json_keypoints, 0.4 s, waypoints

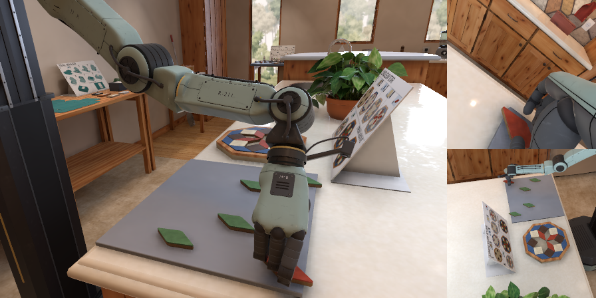R 710 -326 941, 0 1 -100, -12 -99 0, 25, tips 22 26 129, 22 87 131, 8 53 89, -13 48 79. Base. Camera 692 -722 1297, -20 91 -36, 98 20 -3
{"arm": {"points": [710.0, -326.5, 1060.7, 712.3, -303.6, 940.8, 706.8, -348.1, 940.6], "thumb": [22.1, 25.9, 129.2], "index": [22.1, 86.9, 130.6], "middle": [7.8, 52.6, 89.3], "ring": [-13.4, 48.5, 79.4]}, "base": [0.0, 0.0, 0.000]}

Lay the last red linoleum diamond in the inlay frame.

{"arm": {"points": [709.0, -326.6, 1048.7, 711.3, -305.8, 928.8, 706.2, -346.3, 928.6], "thumb": [22.2, 27.1, 128.1], "index": [22.3, 84.6, 130.4], "middle": [7.8, 52.6, 90.3], "ring": [-13.4, 48.5, 80.4]}}
